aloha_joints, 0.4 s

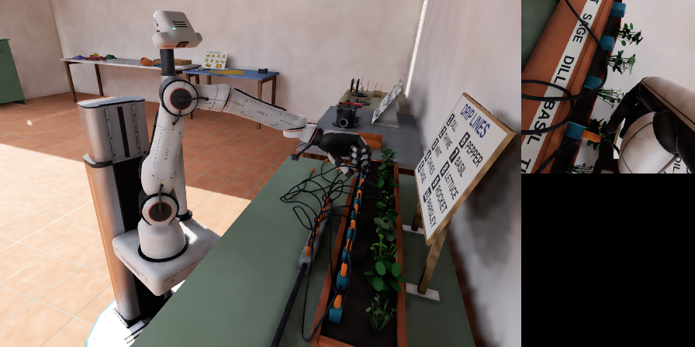R joints -64 8 104 -96 40 16, 517 516 978, 87 -21 -45, 24 97 0, 4, tips 25 48 155, 25 86 157, 9 62 105, -14 57 93, -31 56 83. Torso joints 306. Base. Camera 882 -432 1420, -60 68 -43, 74 67 3
[-1.118, 0.147, 1.818, -1.669, 0.704, 0.288, 0.03, 0.025, 0.048, 0.155, 0.025, 0.086, 0.157, 0.009, 0.062, 0.105, -0.014, 0.057, 0.093, -0.031, 0.056, 0.083, 0.306, 0.000, 0.000, 0.000]

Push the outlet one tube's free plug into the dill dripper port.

[-1.193, 0.128, 1.685, -1.461, 0.845, 0.026, 0.03, 0.024, 0.048, 0.155, 0.025, 0.085, 0.157, 0.009, 0.062, 0.105, -0.014, 0.057, 0.093, -0.030, 0.055, 0.085, 0.306, 0.000, 0.000, 0.000]
